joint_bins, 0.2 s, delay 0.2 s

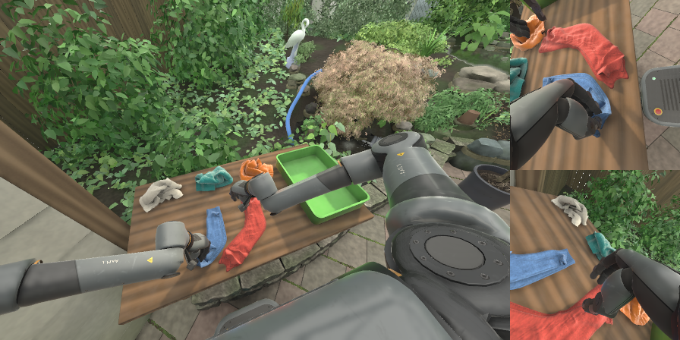R joints 60 61 -100 113 16 -39 82, 517 -100 124, -1 0 -100, 91 42 -1, 40, tips 17 19 124, 26 75 125, 6 75 125, -15 75 121. L joints 58 57 -104 121 42 -50 39, 370 114 59, -24 36 -90, -52 74 43, 0, tips 17 -42 121, 24 -57 123, 6 -59 124, -13 -56 121. Torso joints 773. Base. Camera 125 -26 747, 64 -23 -73, -33 -94 0

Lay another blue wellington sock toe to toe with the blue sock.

128 128 128 128 128 128 128 107 128 128 128 128 128 128 128 128 128 128 128 128 137 107 130 111 158 109 120 0 128 127 128 128 128 128 128 128 128 128 128 128 128 128 128 128
